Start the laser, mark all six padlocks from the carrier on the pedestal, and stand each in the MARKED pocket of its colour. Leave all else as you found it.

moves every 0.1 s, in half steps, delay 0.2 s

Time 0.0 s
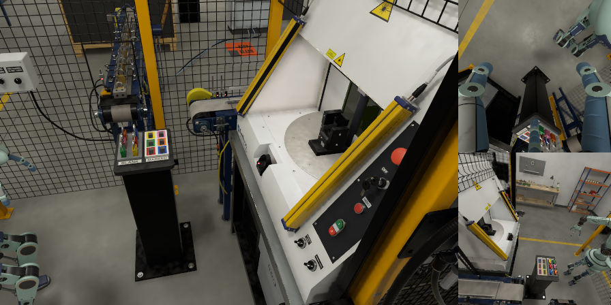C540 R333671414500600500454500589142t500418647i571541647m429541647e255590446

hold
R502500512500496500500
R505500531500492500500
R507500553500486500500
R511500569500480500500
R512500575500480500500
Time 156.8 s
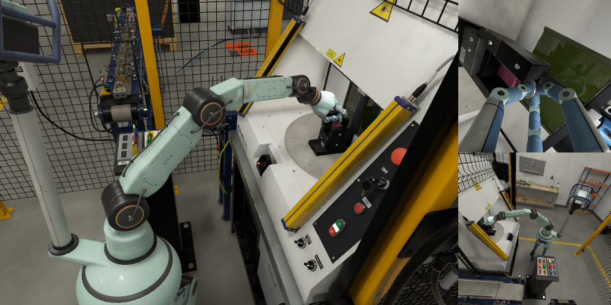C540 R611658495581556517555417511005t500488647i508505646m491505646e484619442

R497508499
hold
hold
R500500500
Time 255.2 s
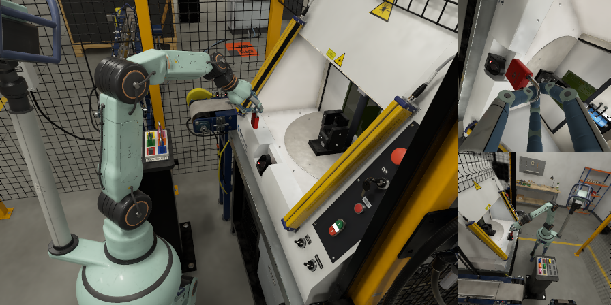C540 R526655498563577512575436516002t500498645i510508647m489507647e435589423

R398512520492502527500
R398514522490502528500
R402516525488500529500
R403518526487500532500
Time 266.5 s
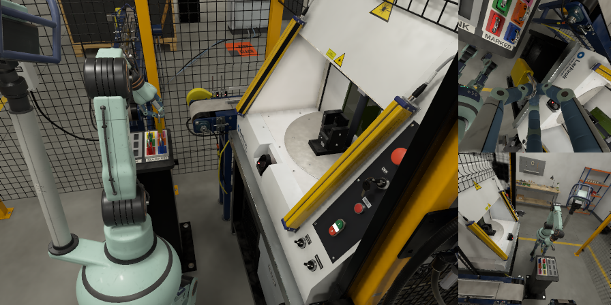C540 R441669511544589509587455518001t500489646i507503646m493503646e428588423

R600474483502500495500t500500499m501501500
R600474483
R603472484502500495500
R604474483t500501500
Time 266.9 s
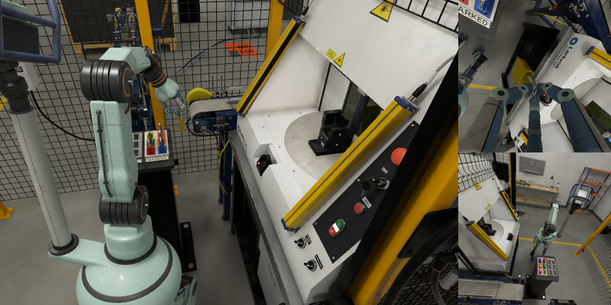C540 R464663507546588510586453518003t500488646i508504646m493504646e429587417

R603476482502500495500t500502500
R602476483501500493500i498499500m501499499
R602478483501500493500
R603482482501500493500i499500499
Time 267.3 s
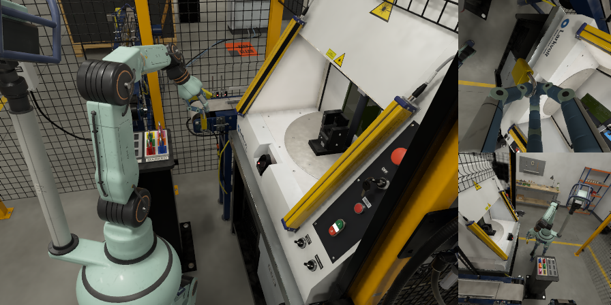C540 R486658503548587510585451518004t500487647i508504646m493504647e429587416

R602484480502500490500
R604486479502502490500i500500499
R603490477503502489500t500501499
R603494477502500487500m500500499
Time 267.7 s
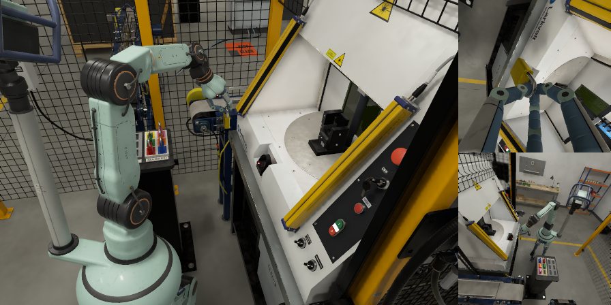C540 R509654499553584511583446517003t500488647i508505646m493504646e432588420

R605494476502500487500
R601500476502500487500
R602502478503500485500t500504499i497498499m503499499
R602502478503500485500t500506498i495497498m505497498
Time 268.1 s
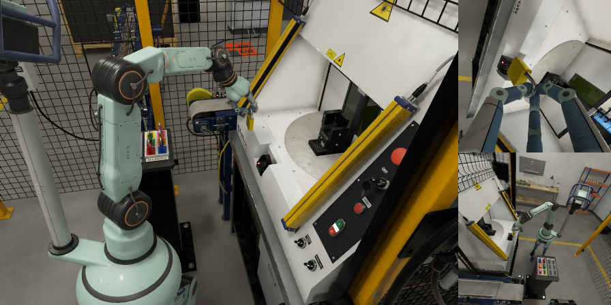C540 R532652494559580512578440516004t500487647i508505646m493504646e438589424

R601504481503500485500t500506497i494497497m506497497
R601504485502500483500t500504498i496498498m504498498
R600504492502500483500t500502499i498499499m502499499
R597506499503500485500
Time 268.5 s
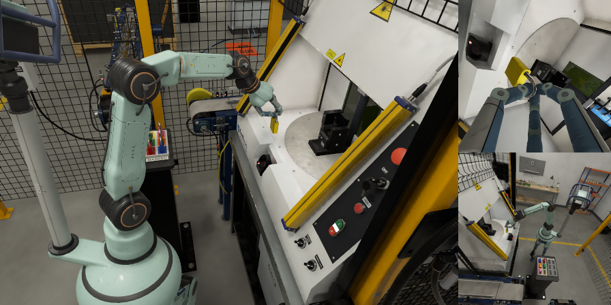C540 R555653489567573514572432515001t500490646i507503645m494503645e447592429

R595506504505500484500t500501500i499500500m501500500
R590506507505500484500t500501500
R585506512503500485500t500501500
R578506515503500485500i499500500m501500500
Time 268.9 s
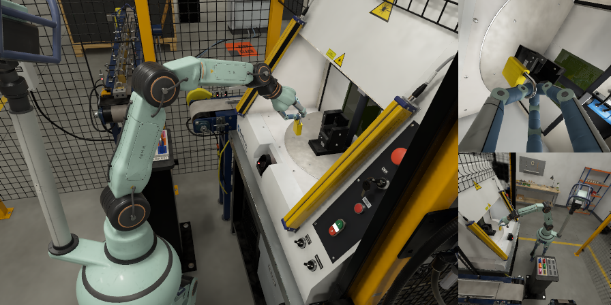C540 R576653488574565515564424513002t500489647i507504646m493503646e459598433

R564506514502500487500t500501499
R547504512502500490500
R530502509i500500499m500500499
R516502505503498496500t500501500i502502500m497502500
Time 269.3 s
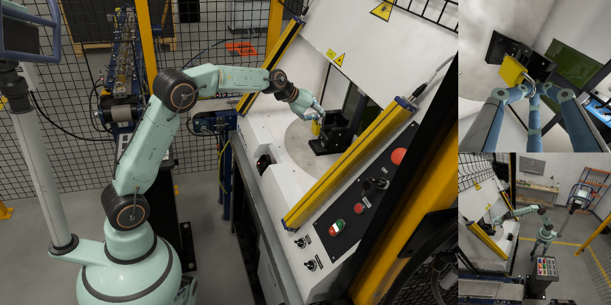C540 R592654491580558516557419512003t500488647i508504646m493504646e469605437

R508500503t500502500
hold
Rt500503499
hold
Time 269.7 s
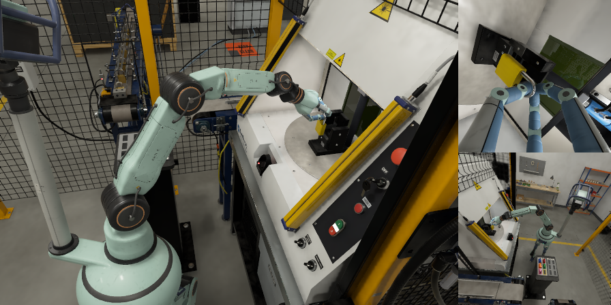C540 R595654492581556517555417511006t500487647i509505646m491505646e470606438

hold
Rt500503498
hold
hold
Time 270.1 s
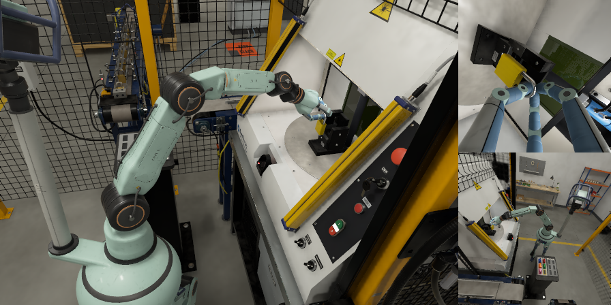C540 R595654492581556517555417511007t500488647i509506646m490505646e470606438

hold
Rt500502499
R500500500
R503500501
